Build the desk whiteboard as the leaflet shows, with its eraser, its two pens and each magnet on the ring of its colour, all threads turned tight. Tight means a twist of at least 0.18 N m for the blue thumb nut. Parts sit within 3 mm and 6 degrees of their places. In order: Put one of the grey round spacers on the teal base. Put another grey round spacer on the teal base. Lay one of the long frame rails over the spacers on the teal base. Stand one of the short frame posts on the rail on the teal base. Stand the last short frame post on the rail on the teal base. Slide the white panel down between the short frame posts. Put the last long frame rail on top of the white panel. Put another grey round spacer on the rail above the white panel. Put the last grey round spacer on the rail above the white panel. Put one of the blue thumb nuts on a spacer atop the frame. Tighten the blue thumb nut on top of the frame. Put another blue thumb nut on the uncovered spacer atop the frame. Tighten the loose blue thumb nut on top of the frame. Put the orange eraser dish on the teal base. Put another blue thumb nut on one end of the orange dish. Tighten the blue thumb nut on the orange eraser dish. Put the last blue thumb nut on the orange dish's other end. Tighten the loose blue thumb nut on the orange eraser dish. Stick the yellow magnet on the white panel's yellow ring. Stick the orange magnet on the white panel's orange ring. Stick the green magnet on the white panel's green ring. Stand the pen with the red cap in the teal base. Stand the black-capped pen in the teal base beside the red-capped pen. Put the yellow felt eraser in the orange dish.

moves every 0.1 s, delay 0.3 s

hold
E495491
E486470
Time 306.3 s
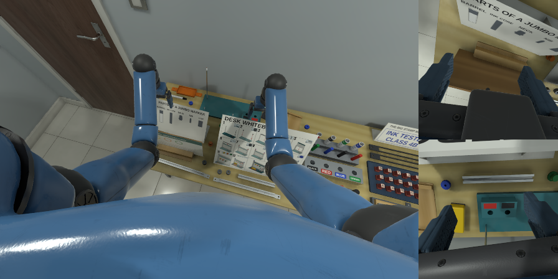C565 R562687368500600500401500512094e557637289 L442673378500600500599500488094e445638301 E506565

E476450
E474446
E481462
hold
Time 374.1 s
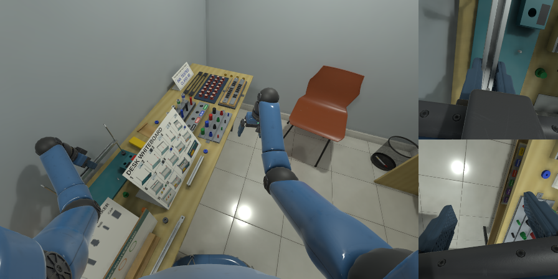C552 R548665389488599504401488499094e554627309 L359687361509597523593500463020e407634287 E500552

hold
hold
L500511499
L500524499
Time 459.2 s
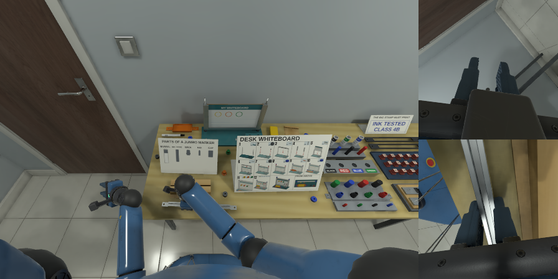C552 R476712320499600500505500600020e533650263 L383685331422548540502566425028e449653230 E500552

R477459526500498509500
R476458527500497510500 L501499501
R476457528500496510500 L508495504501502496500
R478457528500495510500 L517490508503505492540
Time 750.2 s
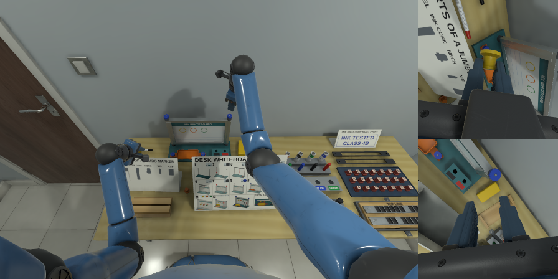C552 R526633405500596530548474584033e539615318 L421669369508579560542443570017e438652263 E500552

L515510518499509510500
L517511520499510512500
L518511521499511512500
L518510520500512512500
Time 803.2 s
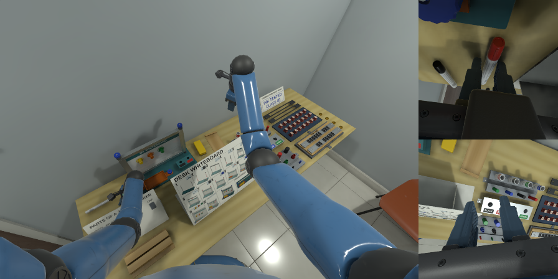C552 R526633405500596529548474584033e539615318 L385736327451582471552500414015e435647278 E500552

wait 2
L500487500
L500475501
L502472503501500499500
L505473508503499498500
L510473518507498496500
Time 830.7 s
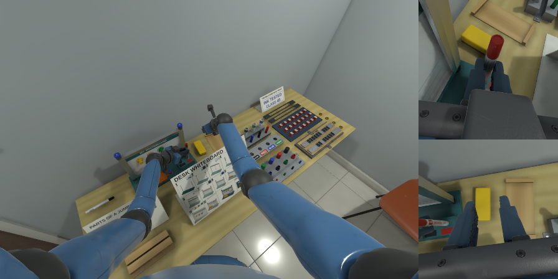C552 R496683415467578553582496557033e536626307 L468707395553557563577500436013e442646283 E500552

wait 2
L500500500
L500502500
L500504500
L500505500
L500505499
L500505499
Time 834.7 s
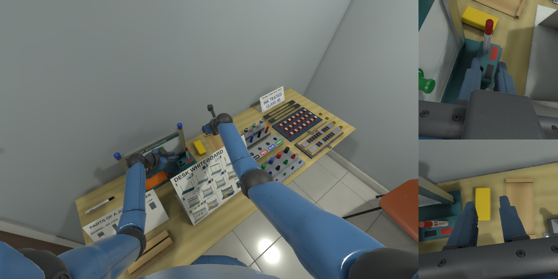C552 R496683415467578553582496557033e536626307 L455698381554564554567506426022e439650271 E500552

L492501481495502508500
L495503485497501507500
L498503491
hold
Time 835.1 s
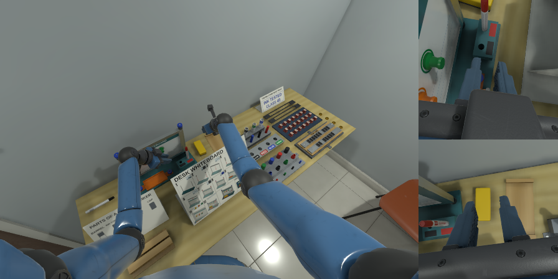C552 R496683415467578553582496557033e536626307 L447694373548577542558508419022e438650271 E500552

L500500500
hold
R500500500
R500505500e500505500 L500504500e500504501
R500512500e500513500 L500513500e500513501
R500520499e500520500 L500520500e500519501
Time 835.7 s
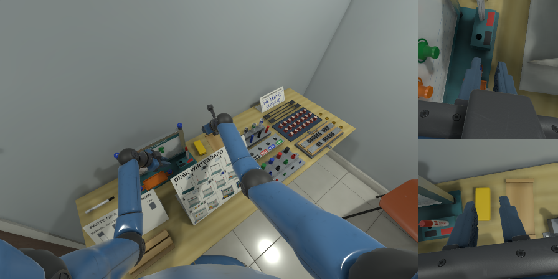C552 R496683415467578553582496557033e536626307 L446695369544581540557509418022e439651268 E500552

R500524500e500520500 L500524500e500521501
R500525500e500519501 L500524500e500520501
R500521500e500519500 L500521500e500520501
R500514500e500521499 L500515500e500520501
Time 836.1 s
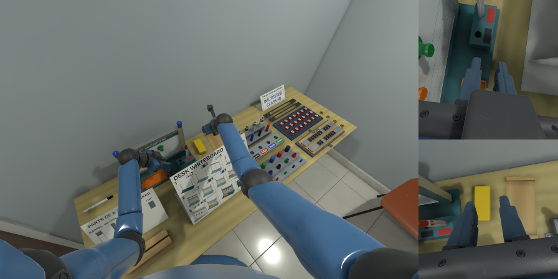C552 R496683415467578553582496557033e536626308 L446695369544581540557509418022e439651269 E500552

R500507500e500516499 L500507499e500515501
hold
hold
R500499499
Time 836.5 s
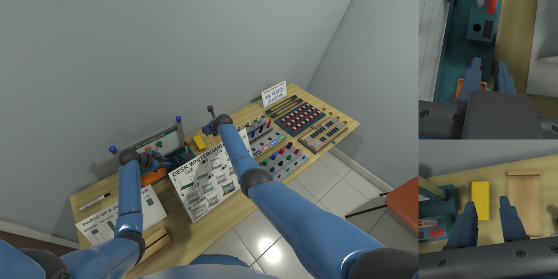C552 R496684415467578553582496557033e536626307 L446696369544581540557509418022e439651268 E500552

hold
hold
L491504494498501504500
L478509487497502508540
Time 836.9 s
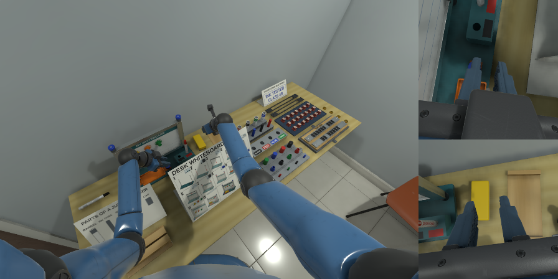C552 R496683415467578553582496557033e536626307 L446694369544581540557509418022e439651268 E500552

L467513480495502511540
L460515475494502513540
L456515473493503515540
L454514472492503515540
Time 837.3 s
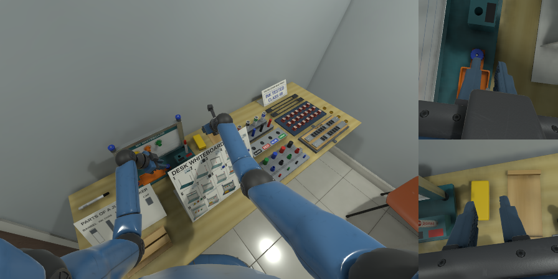C552 R496683415467578553582496557033e536626307 L439697365538585536555511417022e439651267 E500552

L454512472492503515540
L453511473491503515527
L452509474490503515500
L450507474490503514500
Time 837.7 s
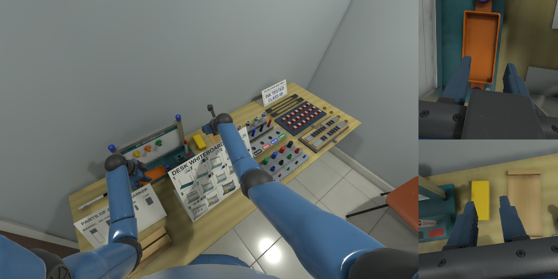C552 R496683415467578553582496557033e536626307 L422703355522594527549513414048e437652265 E500552

L450504475489502512500
L450501475488500511500
L451497475488497510500
L453493475489495509500
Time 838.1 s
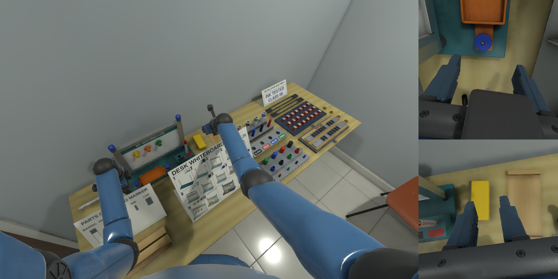C552 R496683415467578553582496557033e536626307 L399707342500599511542510410075e435652264 E500552

L458489477491493508500
L463488481492492507500
L469487489494492506500
L475486498497494505500
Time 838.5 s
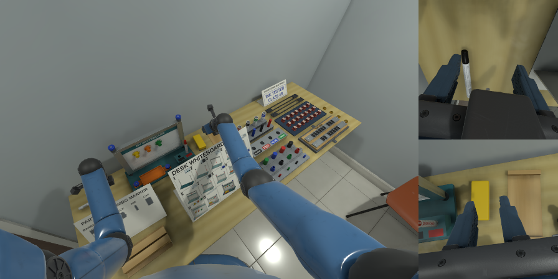C552 R496683415467578553582496557033e536626307 L380706333488599496545502411075e430650268 E500552

L483486508499496504500
L490487517500497502500
L496489520501498500500
L501491518501500499500
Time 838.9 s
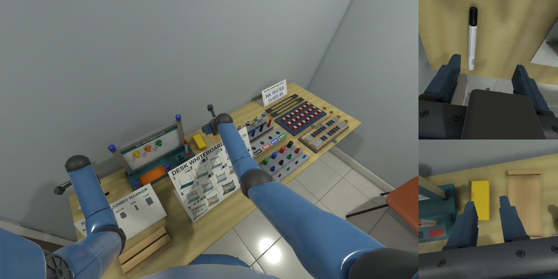C552 R496683415467578553582496557033e536626307 L366701328480597486554498416075e425648272 E500552

L502494511
L501497504501500500500
hold
hold
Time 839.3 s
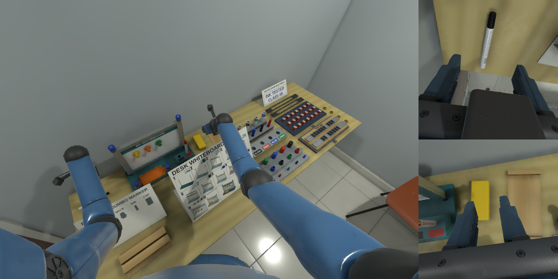C552 R496683415467578553582496557033e536626307 L364696336480597486556499417075e421644278 E500552

L497507498498500503460
L495515497495500507460
L494521496493500510460
L493524495492500512500
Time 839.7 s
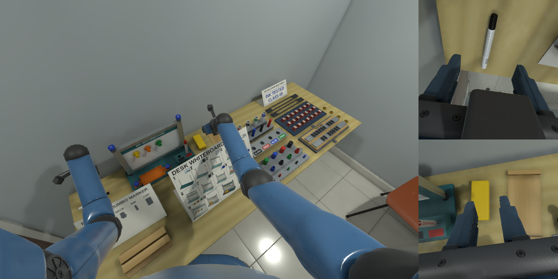C552 R496683415467578553582496557033e536626307 L363696336479597486557500418075e421644279 E500552

L492524494492501512464
L493522495493501510500
L495519495494500509500
L496516497496500508500
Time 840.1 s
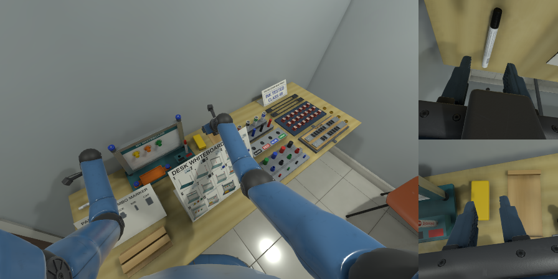C552 R496683415467578553582496557033e536626307 L361704334467591477557500418048e423644280 E500552

L497517498498500505500
L499519499
L500517500
L500513500
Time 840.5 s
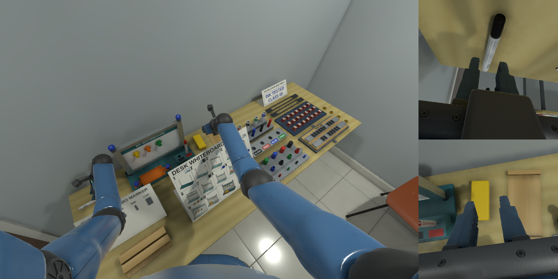C552 R496683415467578553582496557033e536626307 L358714332453583469556500417026e423642284 E500552

L500507499
L500501500500500500500
L500499500
hold
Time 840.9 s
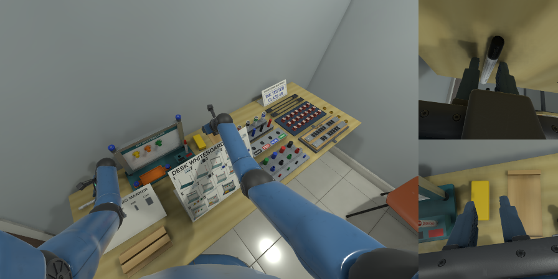C552 R496683415467578553582496557033e536626307 L358721332453582468556500417026e421640287 E500552

L500500499500500500483
hold
hold
hold
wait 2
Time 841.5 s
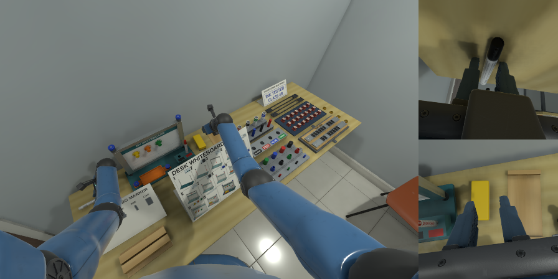C552 R496683415467578553582496557033e536626307 L358721332453582468556500417026e421640287 E500552

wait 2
L500487500
L500475500
L502474497500499499500
L506479494501498497500
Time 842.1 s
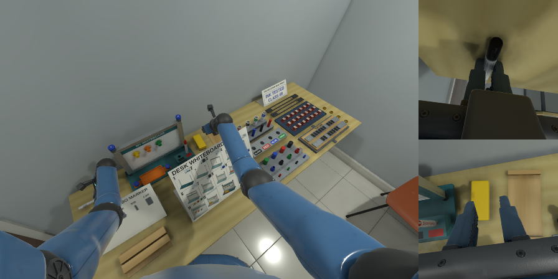C552 R496683415467578553582496557033e536626307 L358720332453582468556500417013e421640287 E500552

L513485490502497494500
L520489487503496491500
L528492487506494488500
L534492491508494486500
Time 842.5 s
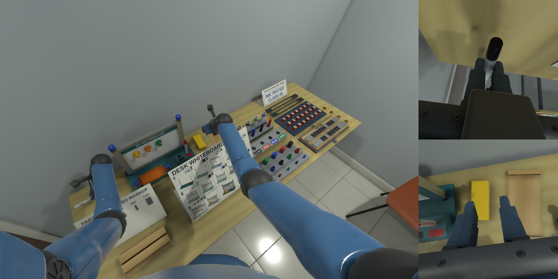C552 R496683415467578553582496557033e536626307 L360710331456584469558500418013e424644282 E500552

L538491497509496485500
L539490503511497486500
L540488510513497487500
L540486515514498487500
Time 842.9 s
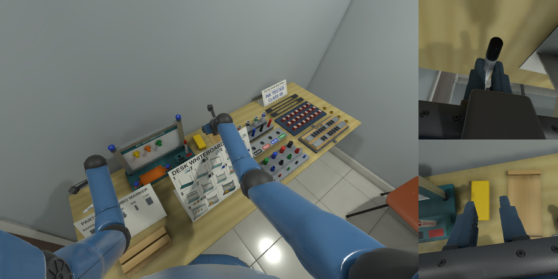C552 R496683415467578553582496557033e536626307 L373706326475594475563496423013e428648273 E500552

L539484518514498488500
L538484521515498489500
L538483522516499489500
L539482523516499489500
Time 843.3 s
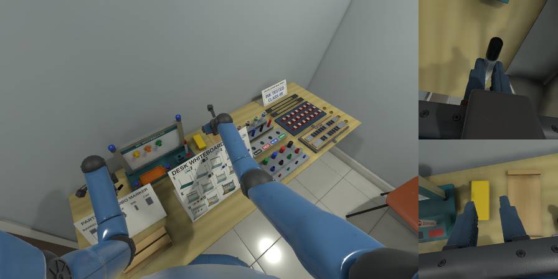C552 R496683415467578553582496557033e536626307 L390700331495600494565499424013e432651266 E500552

L539481523515498489500
L538481523515499488500
L539481522514499487500
L540481522514500486500
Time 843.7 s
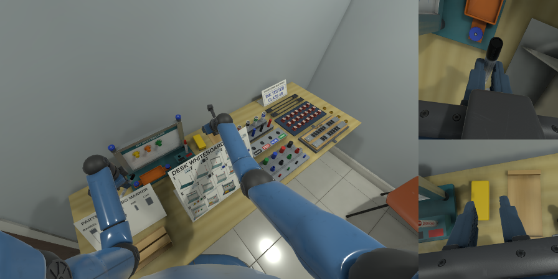C552 R496683415467578553582496557033e536626307 L407693340510598517567506426013e436652261 E500552

L541482522513501486500
L541483522511503485500
L542485523509505486500
L540488522507507487500
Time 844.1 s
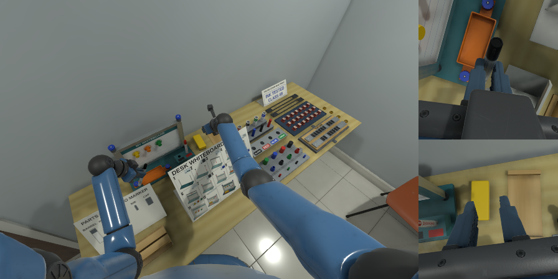C552 R496683415467578553582496557033e536626307 L422685348526590534569508428013e439653258 E500552

L536493520504509489500
L529496517502509492500
L522498513502508495500
L516499510501507497500
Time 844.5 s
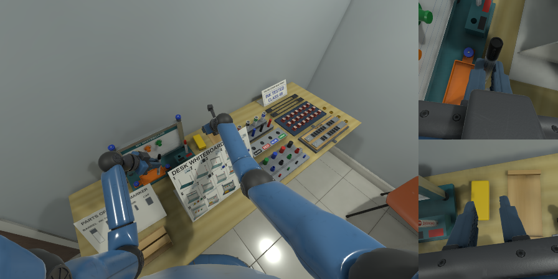C552 R496683415467578553582496557033e536626307 L443678359549576543563503423013e439653260 E500552

L509499505
hold
hold
hold
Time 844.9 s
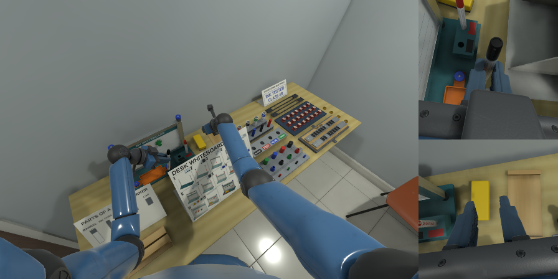C552 R496683415467578553582496557033e536626307 L452678364558572538554500416013e439651266 E500552

hold
L503504512502496498500
L506507524504492495500
L508509532505488494500
L509511536506486494500
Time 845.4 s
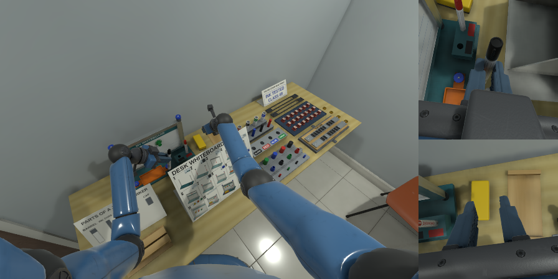C552 R496683415467578553582496557033e536626307 L452678364558572538554500416013e439651267 E500552

L508510534506487494500
L507509529506489495500
L505511521504491496500
L503512514503494498500
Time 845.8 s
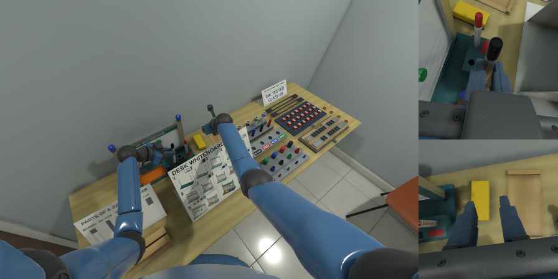C552 R496683415467578553582496557033e536626307 L455682377557564552567500426013e439651269 E500552

L501513508502497499500
L500512503
L500507500
L500503499
